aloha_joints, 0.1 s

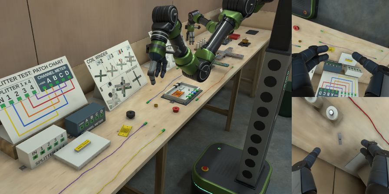R joints 27 38 63 -14 -64 -158, 667 -538 88, -2 1 -100, -69 73 2, 103, tips 0 -61 146, 12 59 147, -12 59 147. L joints 76 41 106 -18 -109 -164, 188 769 341, 0 0 -100, -23 97 0, 54, tips 0 36 134, 12 -35 135, -12 -35 136. Torso joints 637. Base. Camera -313 1597 785, 49 -74 -47, -83 -56 2
[1.324, 0.711, 1.851, -0.315, -1.902, -2.867, 0.43, 0.000, 0.036, 0.134, 0.012, -0.035, 0.135, -0.012, -0.035, 0.136, 0.463, 0.663, 1.095, -0.246, -1.125, -2.757, 0.81, 0.000, -0.061, 0.146, 0.012, 0.059, 0.147, -0.012, 0.059, 0.147, 0.637, 0.000, 0.000, 0.000]

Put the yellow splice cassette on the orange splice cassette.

[1.324, 0.711, 1.851, -0.315, -1.902, -2.867, 0.43, 0.000, 0.036, 0.134, 0.012, -0.035, 0.135, -0.012, -0.035, 0.136, 0.460, 0.646, 1.120, -0.256, -1.114, -2.752, 0.65, 0.000, -0.049, 0.146, 0.012, 0.048, 0.147, -0.012, 0.048, 0.147, 0.637, 0.000, 0.000, 0.000]
